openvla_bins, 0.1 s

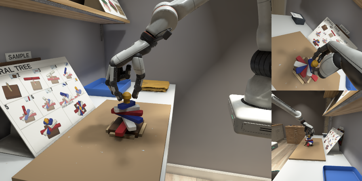R -33 12 660, 1 96 28, -100 2 -6, 32, tips 19 38 177, 39 91 179, 7 91 177, -14 59 87, -31 57 79. Base. Camera 354, 0 -96 -28

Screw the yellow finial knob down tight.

128 128 128 128 128 128 46 129 131 128 127 126 128 128 126 128 128 128 128 128 128 128 128 128 128
